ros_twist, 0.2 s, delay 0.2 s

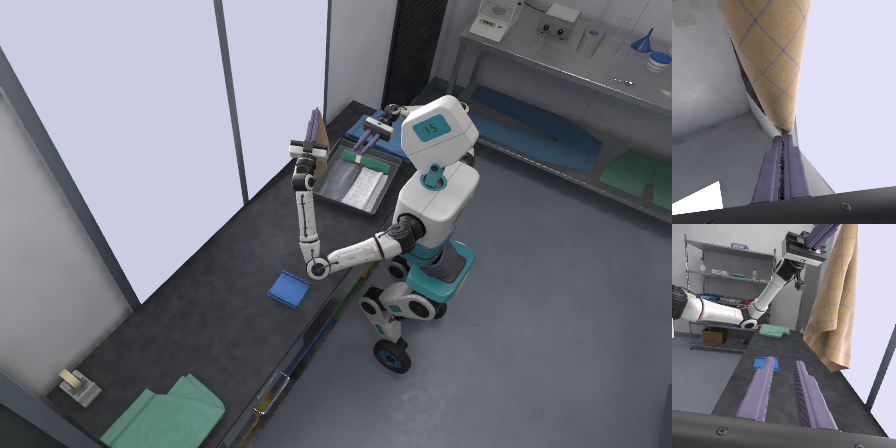R 427 -57 308, -1 99 -14, 100 1 -1, 27. L 508 150 578, 42 -81 42, 89 46 0, 2. Base. Camera -290 1231 1639, 33 -53 -78, -81 -58 6

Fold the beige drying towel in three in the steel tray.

right_twist: {linear: {x: 0.001, y: -0.006, z: 0.011}, angular: {x: 0.30, y: -0.02, z: 0.08}}
right_gripper: {position: 0.027}
left_twist: {linear: {x: -0.043, y: -0.010, z: 0.068}, angular: {x: 0.02, y: 0.01, z: -0.52}}
left_gripper: {position: 0.000}
cmd_vel: {linear: {x: 0.000, y: 0.000}, angular: {z: 0.00}}
